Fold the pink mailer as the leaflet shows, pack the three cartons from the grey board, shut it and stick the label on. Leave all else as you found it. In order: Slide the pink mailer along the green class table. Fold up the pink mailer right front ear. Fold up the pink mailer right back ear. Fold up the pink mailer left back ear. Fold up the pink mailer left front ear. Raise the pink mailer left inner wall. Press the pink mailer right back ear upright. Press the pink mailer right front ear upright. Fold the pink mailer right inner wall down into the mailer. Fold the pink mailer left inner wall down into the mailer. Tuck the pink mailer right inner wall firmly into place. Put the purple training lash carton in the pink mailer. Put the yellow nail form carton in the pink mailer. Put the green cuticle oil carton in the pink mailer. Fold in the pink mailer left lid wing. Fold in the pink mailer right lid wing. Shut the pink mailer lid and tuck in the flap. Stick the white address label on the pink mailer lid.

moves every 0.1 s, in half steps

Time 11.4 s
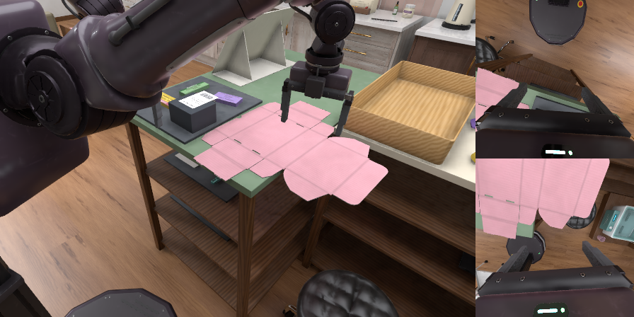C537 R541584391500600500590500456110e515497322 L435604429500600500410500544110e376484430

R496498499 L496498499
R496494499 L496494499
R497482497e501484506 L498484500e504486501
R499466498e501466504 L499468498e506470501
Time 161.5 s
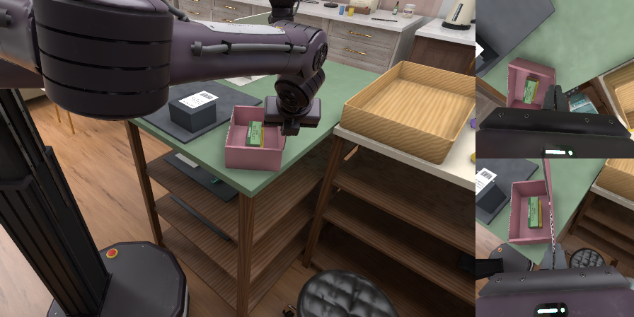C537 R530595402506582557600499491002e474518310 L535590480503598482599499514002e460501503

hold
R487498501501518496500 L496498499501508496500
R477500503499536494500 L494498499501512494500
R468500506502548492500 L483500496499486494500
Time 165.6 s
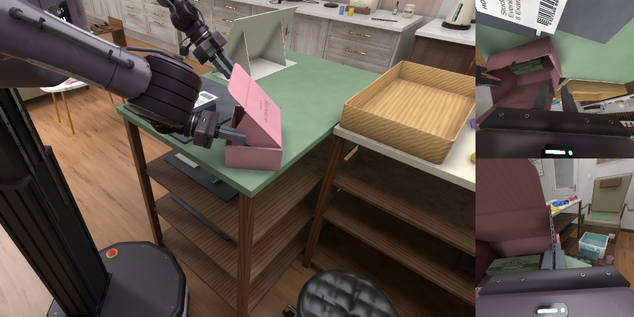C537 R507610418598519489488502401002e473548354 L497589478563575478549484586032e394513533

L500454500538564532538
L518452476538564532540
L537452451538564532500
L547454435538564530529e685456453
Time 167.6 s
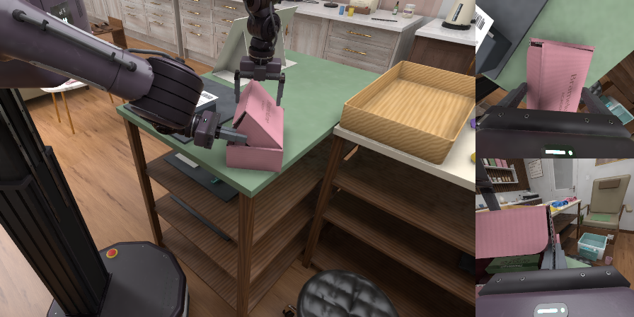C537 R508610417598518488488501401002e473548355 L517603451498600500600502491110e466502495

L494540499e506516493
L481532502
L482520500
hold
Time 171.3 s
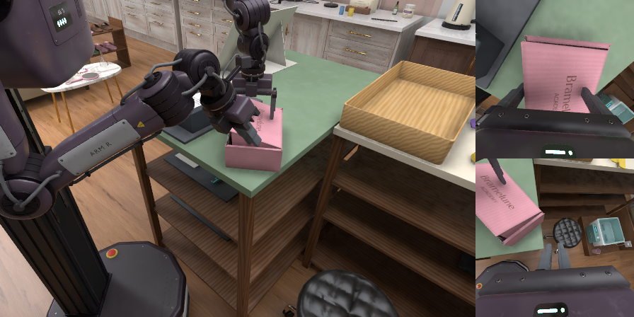C537 R511594389552583519567475430011e409587345 L513613452503600499599497487110e465507497

R498500508488472505500e504500552 L488512505
R496502517477446511500e517494599 L484516504
R498500518481456510500e522492563 L484516504
R498500508e515498508
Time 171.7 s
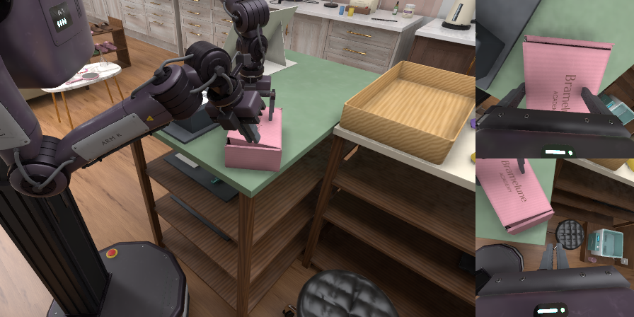C537 R511594392541588523584472454007e411586358 L512615452502600499599498487110e465507498

Re508502483 L491506504
Re507502479
Re511502482
R498500501498494501493e515500491
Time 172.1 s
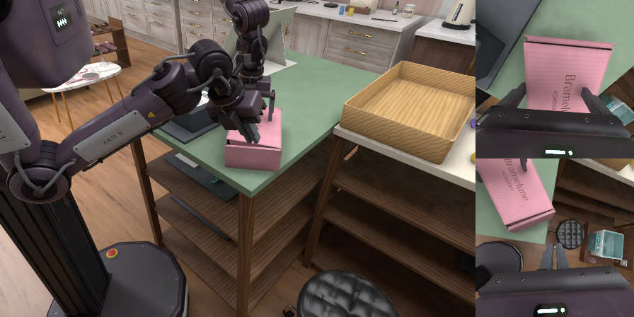C537 R511594392541588523585472455007e412587353 L512615452502600499599498487110e465507498

R497502512486468507500e531494518
R495502519476444513500e544490538
R495500513483458510500e534492529
R497500503e514496510
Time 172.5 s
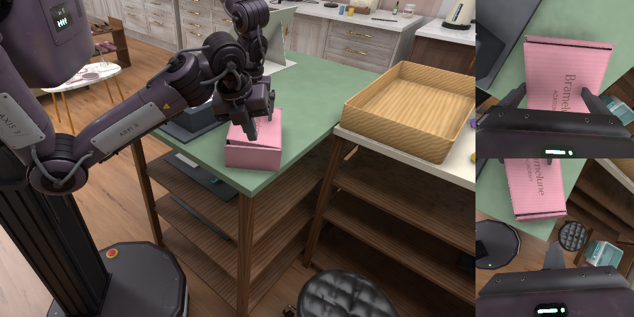C537 R510594395528593522596475484000e418585358 L512615452502600499599498487109e465507498

hold
hold
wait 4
R498500500
hold
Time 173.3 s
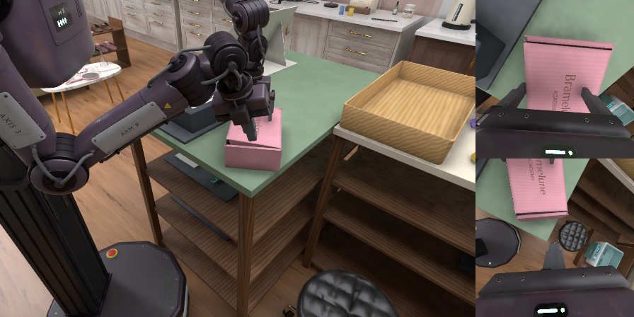C537 R510595395528594522596475485000e418585358 L511615452502600499599498487110e465507498

hold
R500500500 L481478503501498504500
L464456506
L443454507
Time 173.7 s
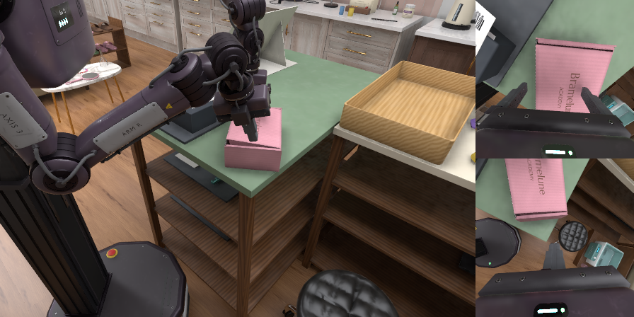C537 R511595395528594522596475485000e419585358 L507609453501600499599499488109e463505500

L423472510
L432494508
L456514504
L477528501
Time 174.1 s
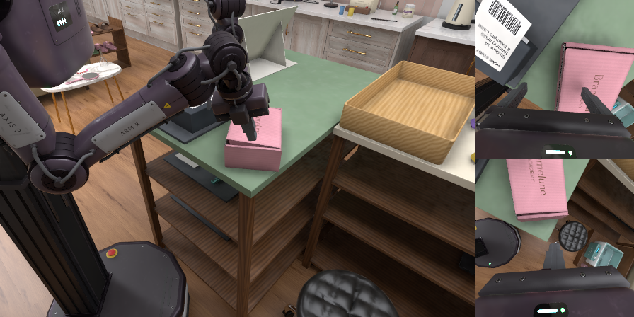C537 R510595395528594522596475485000e419585358 L494609455500600500599500488109e457504508

L490532500e509510490
L494528499
L497520497
L494520499
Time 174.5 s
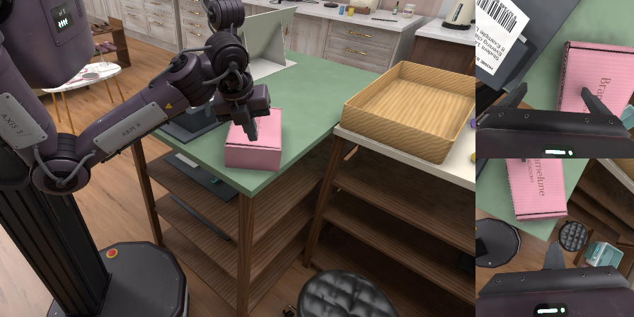C537 R511595395528594522596475485000e419586358 L494615455500600500599500488110e458507507

L496512499
L496474501
L495436505500504502474
L490434516495532503500
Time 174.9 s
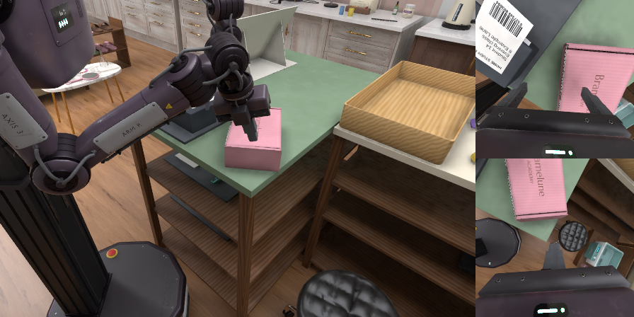C537 R511595395528594522596475485000e419586358 L493608456500600499599500483109e456504509

L482456531488566505460
R496498499 L478472540484584506460e461480532
L475478545484590506460e462484530
L476480546481590503463e459502533
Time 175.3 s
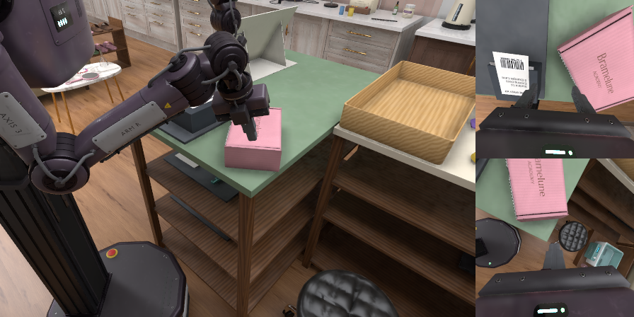C537 R510595395528594522596475485000e419585358 L488602465492599490569498428069e446500517

L476480546477590501500
L475480545476592498500
L475480545476590498500
L475480545472590495500
